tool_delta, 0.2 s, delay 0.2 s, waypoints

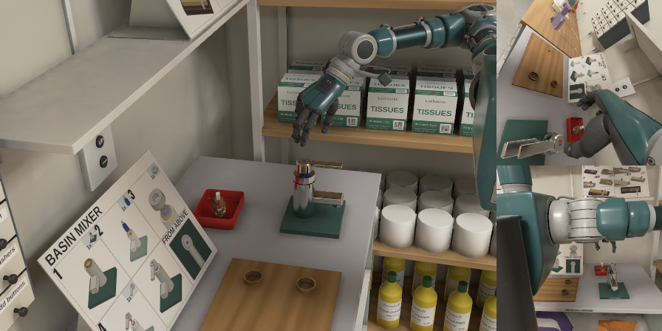R 125 609 1237, -22 97 12, -69 -7 -72, 75, tips 15 2 124, 24 91 125, 6 92 125, -10 40 66, -22 39 60. Base. Camera 1753, -2 48 87, 100 5 0

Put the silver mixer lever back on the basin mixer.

done
